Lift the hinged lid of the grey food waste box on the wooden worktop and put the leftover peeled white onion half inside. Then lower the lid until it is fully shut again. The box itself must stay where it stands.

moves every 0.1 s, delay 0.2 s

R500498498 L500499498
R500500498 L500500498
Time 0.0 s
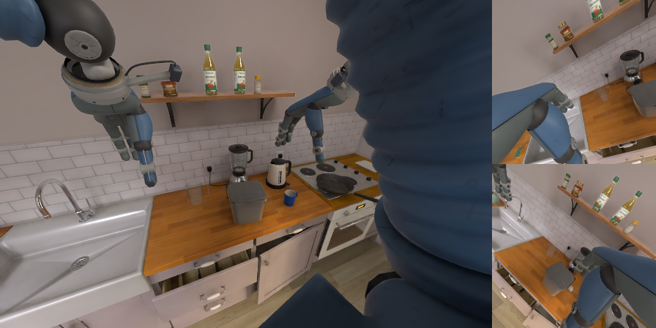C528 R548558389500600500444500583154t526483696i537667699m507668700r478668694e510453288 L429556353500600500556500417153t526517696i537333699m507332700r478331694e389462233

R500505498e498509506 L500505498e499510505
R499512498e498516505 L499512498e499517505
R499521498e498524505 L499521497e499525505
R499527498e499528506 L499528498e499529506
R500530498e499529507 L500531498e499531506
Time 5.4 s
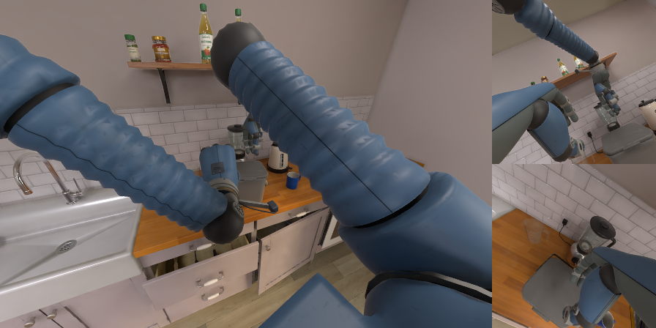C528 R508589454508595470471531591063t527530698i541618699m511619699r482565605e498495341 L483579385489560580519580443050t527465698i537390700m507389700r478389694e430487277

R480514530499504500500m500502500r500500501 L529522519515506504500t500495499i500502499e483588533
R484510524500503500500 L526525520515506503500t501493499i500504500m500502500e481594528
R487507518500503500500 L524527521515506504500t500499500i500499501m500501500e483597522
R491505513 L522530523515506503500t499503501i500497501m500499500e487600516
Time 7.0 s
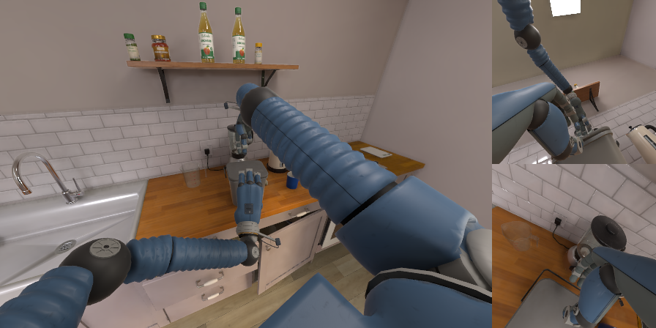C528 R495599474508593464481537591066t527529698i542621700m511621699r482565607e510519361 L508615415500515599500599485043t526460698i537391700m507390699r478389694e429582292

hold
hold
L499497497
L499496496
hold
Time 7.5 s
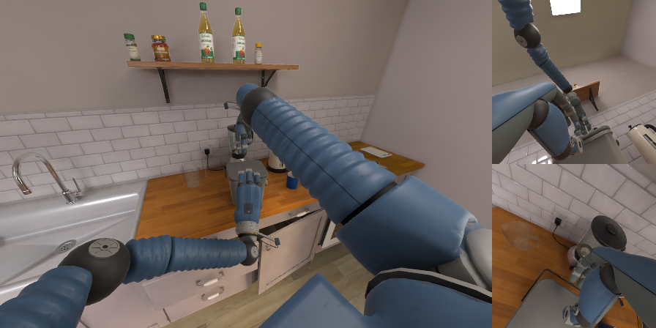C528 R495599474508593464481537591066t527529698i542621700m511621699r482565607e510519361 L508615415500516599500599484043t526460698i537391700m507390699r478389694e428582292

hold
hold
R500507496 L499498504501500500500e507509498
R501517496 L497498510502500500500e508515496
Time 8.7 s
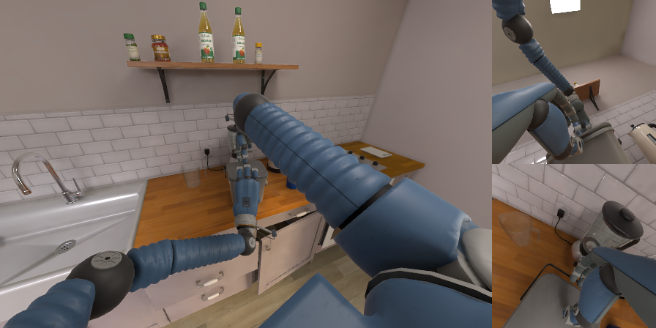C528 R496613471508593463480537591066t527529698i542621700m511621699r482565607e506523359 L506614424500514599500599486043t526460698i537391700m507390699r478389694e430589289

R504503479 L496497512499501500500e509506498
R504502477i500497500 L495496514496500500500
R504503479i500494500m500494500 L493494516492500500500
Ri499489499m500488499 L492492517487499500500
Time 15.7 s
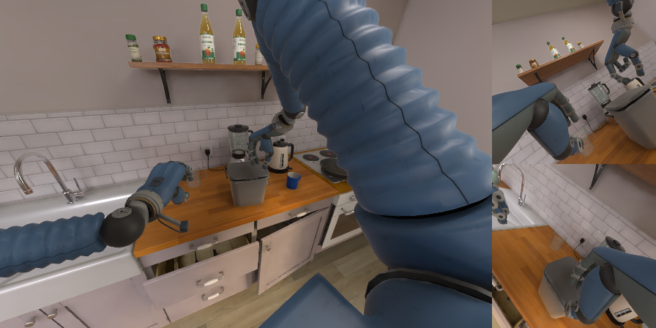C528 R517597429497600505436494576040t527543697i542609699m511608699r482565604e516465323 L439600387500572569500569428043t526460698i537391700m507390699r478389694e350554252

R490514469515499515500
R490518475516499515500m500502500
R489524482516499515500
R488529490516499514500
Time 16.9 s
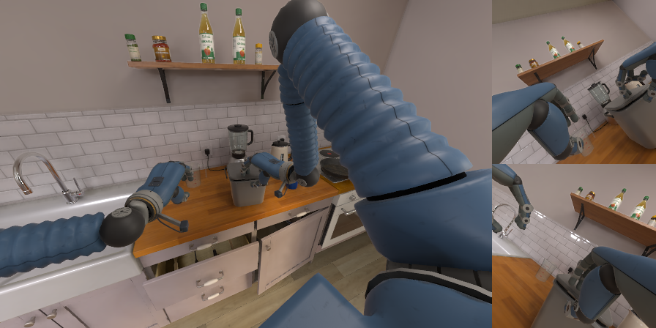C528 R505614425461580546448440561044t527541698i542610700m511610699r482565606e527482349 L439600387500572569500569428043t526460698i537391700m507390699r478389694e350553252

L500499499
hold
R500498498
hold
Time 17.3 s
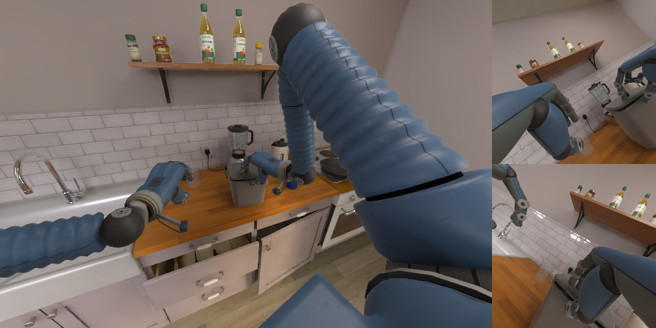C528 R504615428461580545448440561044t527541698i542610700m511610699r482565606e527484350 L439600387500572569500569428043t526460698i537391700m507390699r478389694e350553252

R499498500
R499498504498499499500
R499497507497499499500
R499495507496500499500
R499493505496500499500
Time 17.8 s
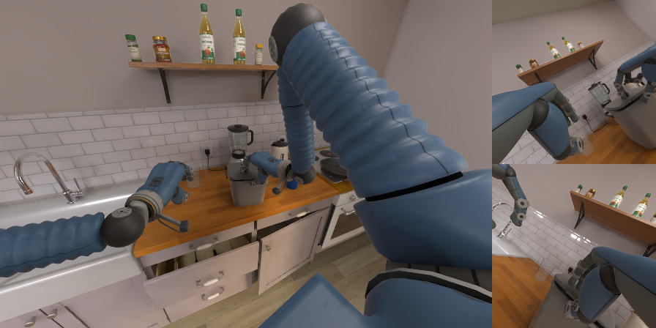C528 R504615430461581544447442561044t527541698i542610700m511610699r482565606e527483350 L439600387500572569500569428043t526460698i537391700m507390699r478389694e350554252

R499490502496500499500
R499488501495500499500t499500500e494493492
R499486500495500499500e495491491
R499480502494501500500
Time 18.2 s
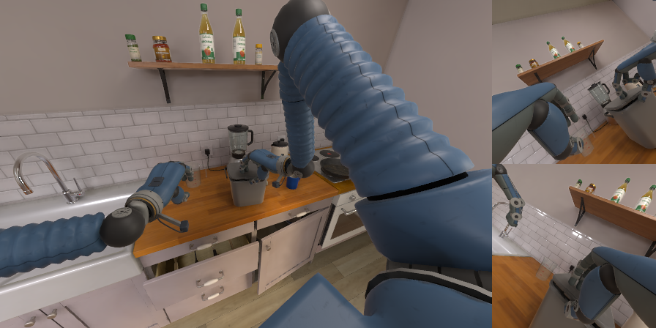C528 R504613431462584539446446565045t527540698i542610700m511610699r482565606e527480347 L439600387500572569500569428043t526460698i537391700m507390699r478389694e350554252

R501471506494501503500
R502459512493503507500
R502450517493504511500
R501446523493506513500t500501499
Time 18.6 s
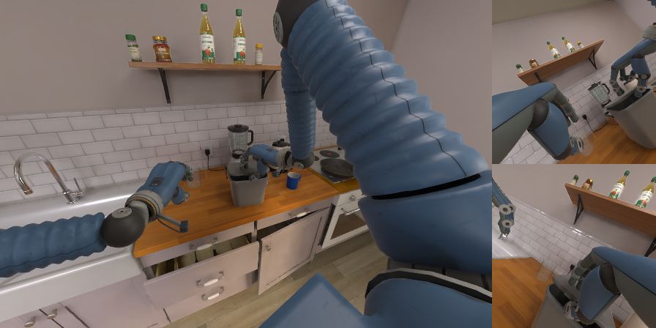C528 R504606433460586533448449569045t526539698i542610700m511610699r482565606e530474343 L439600387500572569500569428043t526460698i537391700m507390699r478389694e351554252

R500445530494507514500
R498448536492508512500e519490494
R496451541490509511500
R494455546487508508500
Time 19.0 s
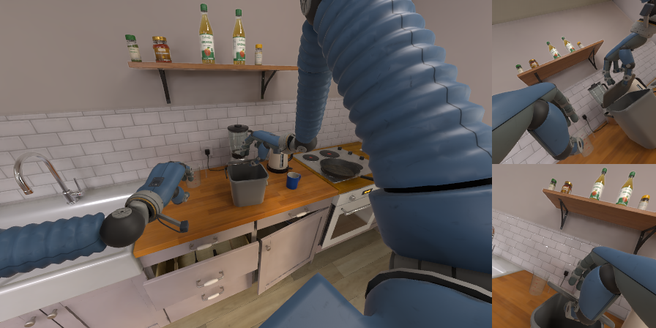C528 R503591441451582529460449576044t526540698i542610700m511610699r482565606e538468339 L439600387500572569500569428043t526460698i537391700m507390699r478389694e350554252

R493460550483508506500t500501500
R493465552482507505500e517510515
R494471552483508504500e507517521
R494477551484508503500t500500501
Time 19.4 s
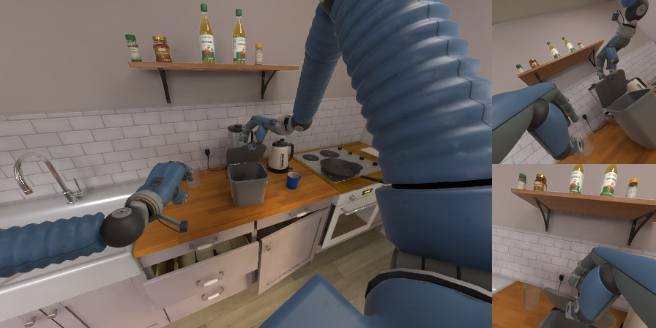C528 R500576458445582515471464589044t526540697i542610700m511610699r482565606e546466338 L439600387500572569500569428043t526460698i537391700m507390699r478389694e350554252

R493483551485509502500
R491489552485509501500
R491495547487509500500
R491499539489508500500
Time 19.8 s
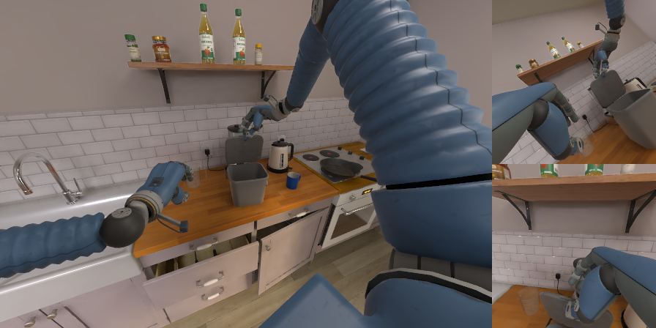C528 R498570475444583501479484596044t526540698i542610700m511610699r482565606e542474346 L439600387500572569500569428043t526460698i537391700m507390699r478389694e350554252

R493502527492507500500
R495503518495506500500
R497503512497504500500
R497504509498503500500
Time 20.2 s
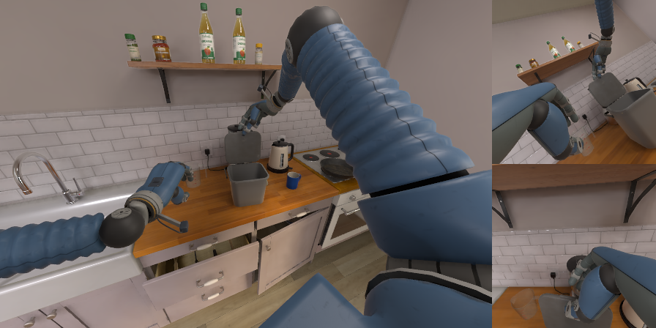C528 R496570486444583494486497599044t526540698i542610700m511610699r482565606e535485353 L439600387500572569500569428043t526460698i537391700m507390699r478389694e350554251

R497504508498503500500
R497504508497502500500
R498502505
hold
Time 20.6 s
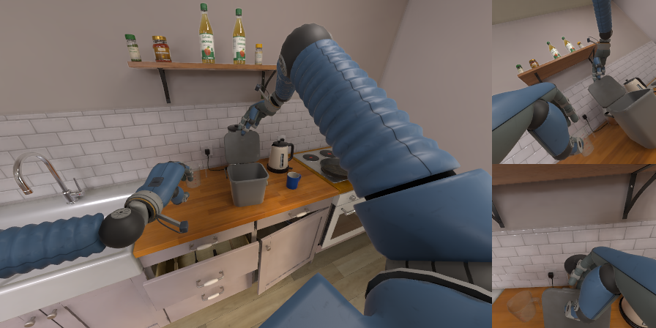C528 R495572490444582493489501599044t526540698i542610700m511610699r482565606e534491357 L439600387500572569500569428043t526460698i537391700m507390699r478389694e350553252

L500498498
R499497497
hold
hold
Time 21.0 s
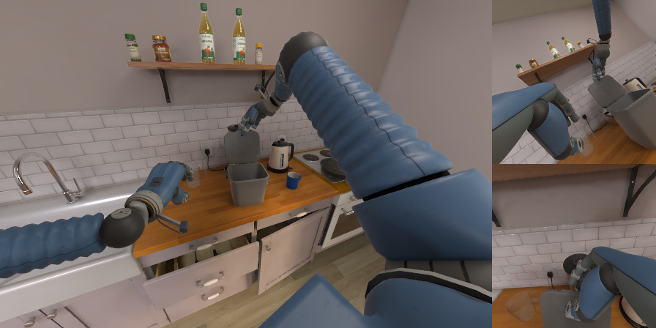C528 R495573490444582492489502599044t526540698i542610700m511610699r482565606e534492358 L439600386500572569500569428043t526460698i537391700m507390699r478389694e350553251

hold
R500499498
R500499498
hold
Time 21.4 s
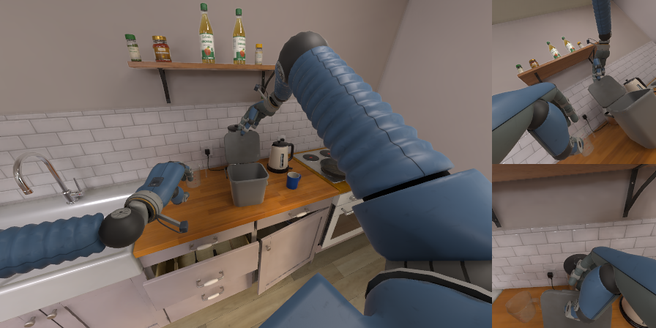C528 R495573491444582492489502599044t526540698i542610700m511610699r482565606e534492358 L439600387500572569500569428043t526460698i537391700m507390699r478389694e350553251

hold
R500498497
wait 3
R499488499t500494500i500505500m500506500
R501477501500500499500t500485500i500514500m500514500
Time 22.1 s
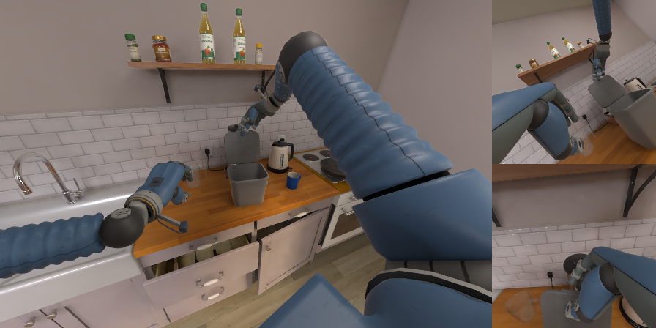C528 R495573491444582492489502599044t526540698i542610700m511610699r482565606e534492358 L439600387500572569500569428043t526460698i537391700m507390699r478389694e350553251

R508462500501499498500t500480500i500520500m500520500
R518456498501498496500
R528464495502497494500 L500498498
R533477493502496493500
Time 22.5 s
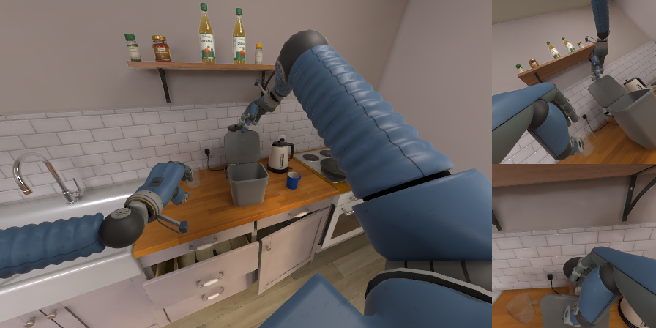C528 R496566491445583492489501599077t526524698i542627700m511627700r482565606e534492357 L439600386500572569500569428043t526460698i537391700m507390699r478389694e350553251

R535489492502495493500e519507509
R535495493502494493500e520509510
R536499495502494493500
R536500497502494493500
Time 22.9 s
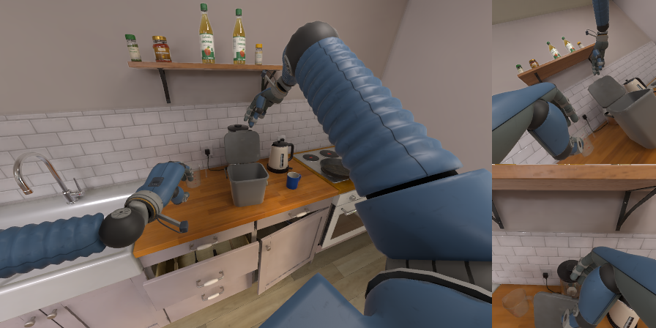C528 R507559490452587492484500599086t526519698i542631700m511631699r482565606e537488356 L439600387500572569500569428043t526460698i537391700m507390699r478389694e350553252

R535502498503494493500
R535504498503494492500
R535507499503494492500
R534509500502494492500
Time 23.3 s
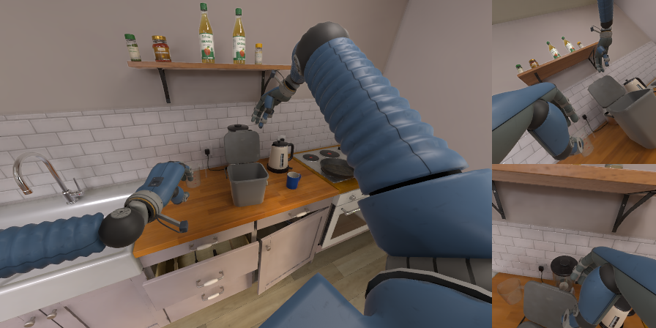C528 R521560490461592492476499597086t526519698i542631700m511631699r482565606e544489358 L439600387500572569500569428043t526460698i537391700m507390699r478389694e350553251

R533511501502495492500
R532513501503495492500
R527519500503495492500
R521524499503495493500
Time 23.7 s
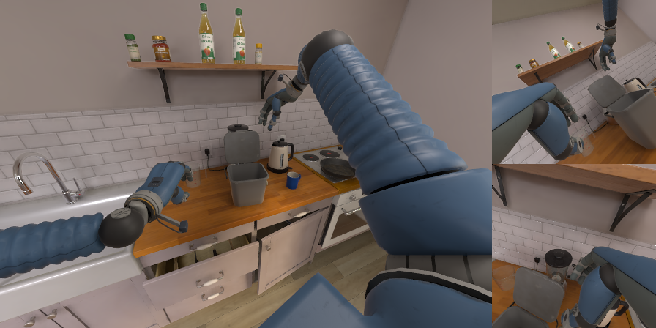C528 R531564491469595492471499596086t526519698i542631700m511631699r482565606e547491360 L439600387500572569500569428043t526460698i537391700m507390699r478389694e350553251

R516529499502495493500
R513530500502496493500e506524514
R509533500502497494500e503524514
R504534499502497496500
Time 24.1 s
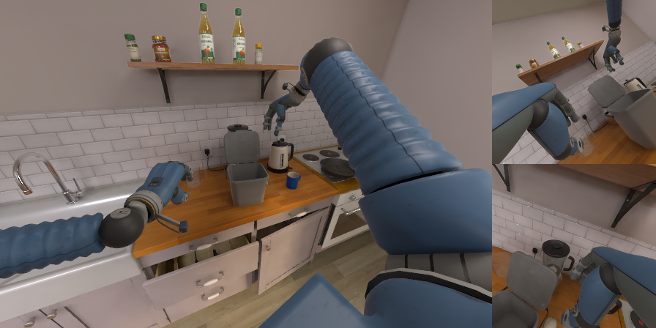C528 R540574492479597493464499593086t526519698i542631700m511631699r482565606e550495363 L439600387500572569500569428043t526460698i537391700m507390699r478389694e350553251

R500535498502498497500
R496535498501498497500
R495536498501498497500
R493536498501498497500
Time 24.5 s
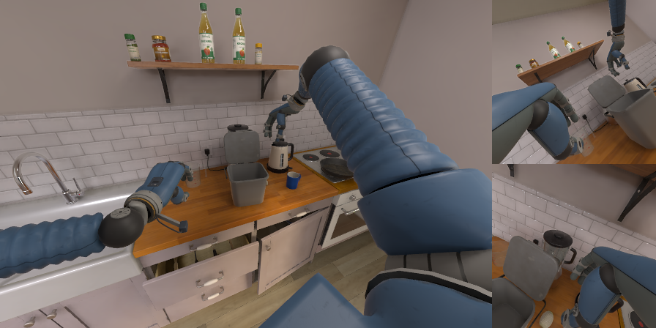C528 R541584492483598494462499592086t526519698i542631700m511631699r482565606e549497364 L439600387500572569500569428043t526460698i537391700m507390699r478389694e350553251

R493536498
R493536497501499498500
R494535497501499498500e497526511
R494535497501499498500e498526511
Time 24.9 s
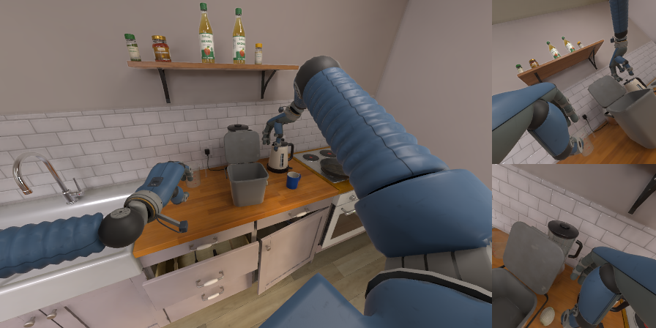C528 R539599493486599494459500591086t526519698i542631700m511631699r482565606e546503366 L439600387500572569500569428043t526460698i537391700m507390699r478389694e350553251

R494535497
R494535497501499499500
R494536497501499499500
R495536496
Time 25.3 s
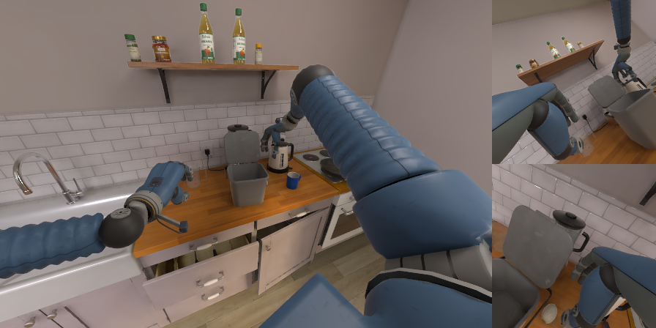C528 R537610493488599494459500591086t526519698i542631700m511631699r482565606e546507368 L439600387500572569500569428043t526460698i537391700m507390699r478389694e350553251

R495535496
R495537496
R494545496
R493553495e503542512
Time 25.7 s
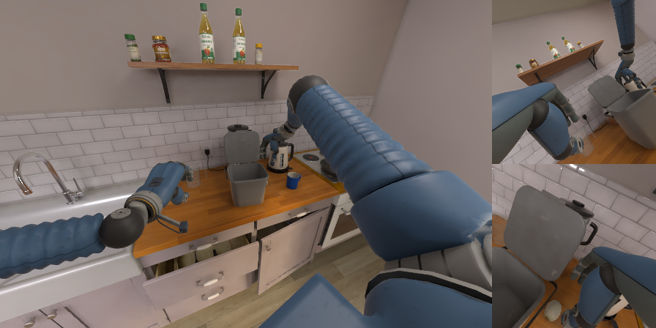C528 R536623492489599494458500591086t526519698i542631700m511631699r482565606e544512370 L439600386500572569500569428043t526460698i537391700m507390699r478389694e350554251

R494550495
R495539495
R498521496
R499508496
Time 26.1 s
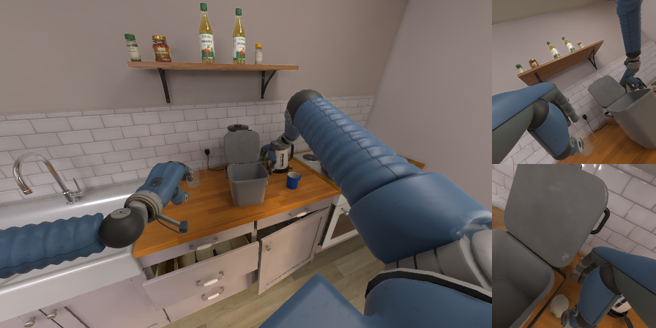C528 R534640491489599494458501591086t526519698i542631700m511631699r482565606e545521373 L439600386500572569500569428043t526460698i537391700m507390699r478389694e350553251

hold
hold
hold
hold
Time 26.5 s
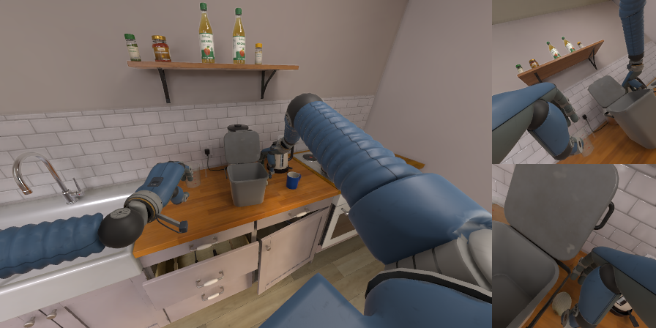C528 R533644491489599495458500591086t526519698i542631700m511631699r482565606e545524373 L439600386500572569500569428043t526460698i537391700m507390699r478389694e350553251

R498506498
R497515497
R495527496
R495534496
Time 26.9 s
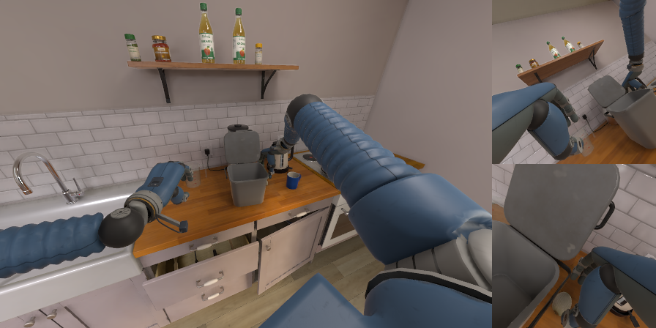C528 R533645491489599494458500591086t526519698i542631700m511631699r482565606e545524374 L439600387500572569500569428043t526460698i537391700m507390699r478389694e350553251

R495533495
R496527496
R497519496
R499515495
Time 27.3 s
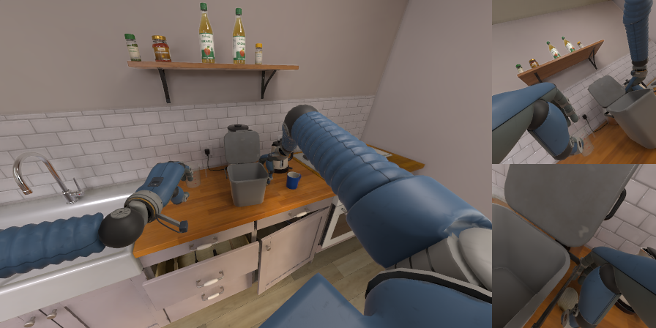C528 R531656490489599494458501591086t526519698i542631700m511631699r482565606e545532375 L439600387500572569500569428043t526460698i537391700m507390699r478389694e350553251

R502509490501500499500
R505504484
R510499476501501498500e504487499
R513497470501501498500
